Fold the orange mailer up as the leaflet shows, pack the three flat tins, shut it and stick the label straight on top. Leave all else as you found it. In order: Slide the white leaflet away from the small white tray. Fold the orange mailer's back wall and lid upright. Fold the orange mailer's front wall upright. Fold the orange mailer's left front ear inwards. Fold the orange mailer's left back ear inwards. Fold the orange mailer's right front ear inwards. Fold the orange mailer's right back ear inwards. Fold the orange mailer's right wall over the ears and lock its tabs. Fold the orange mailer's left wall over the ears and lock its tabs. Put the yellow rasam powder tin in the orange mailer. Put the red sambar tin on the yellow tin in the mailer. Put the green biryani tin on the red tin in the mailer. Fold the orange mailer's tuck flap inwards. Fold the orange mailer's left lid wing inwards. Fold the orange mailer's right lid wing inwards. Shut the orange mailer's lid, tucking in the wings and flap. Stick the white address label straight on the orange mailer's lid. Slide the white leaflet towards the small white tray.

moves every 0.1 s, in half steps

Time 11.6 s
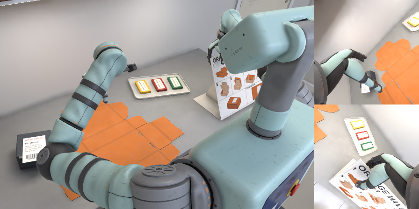C539 R584656527532587463443549566048t512509605i518570605m503570605e618626466 L465639430500600500567500425080t513510603i518411604m503411605e456635355

R480444517
R468436513502496501500
R459440501503492506500
R442458472507486513500e484506501
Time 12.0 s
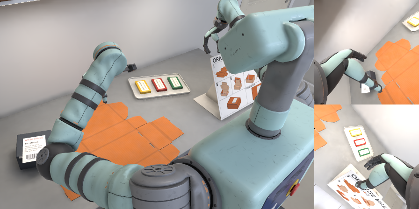C539 R576643529530589465439546564048t512509605i518570605m503570605e610618469 L465640430500600500567500425080t513510603i518411604m503411605e456635354

R429478445509480518500
R424492438509476523500
R420500441509474523500
R417510452507474522500
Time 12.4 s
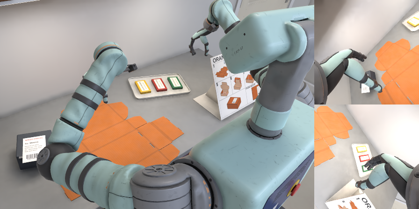C539 R558643517521595477422530554048t512509605i518570605m503570605e611626467 L466639430500600500567500425080t513510603i518411604m503411605e456635354

R410520465506474523500
R409526471508474524500e450550488
R411528472509476523500e447548484
R412530474509476523500e448542482
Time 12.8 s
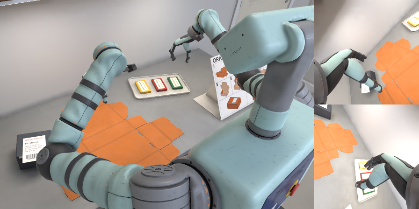C539 R537650512508599486409513538048t512509605i518570605m503570605e602636464 L465639430500600500567500425080t513510603i518411604m503411605e456635355

R412528474509474523500e448536479
R413528473509474523500
R412528474510476523500
R411530476510476523500
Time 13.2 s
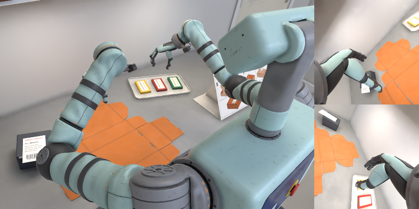C539 R517657507493600493402495520048t512509605i518570605m503570605e590643460 L465639430500600500567500425080t513510603i518411604m503411605e455635355

R412530474509476523500
R414530475509476523500
R419526478510476521500
R451514486507486513500
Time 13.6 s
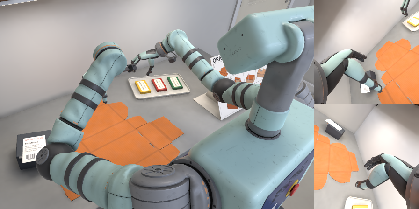C539 R498664503480598496402480501048t512509605i518570605m503570605e579645455 L465639430500600500567500425080t513510603i518411604m503411605e455635355

R486502493503496506500
hold
hold
hold
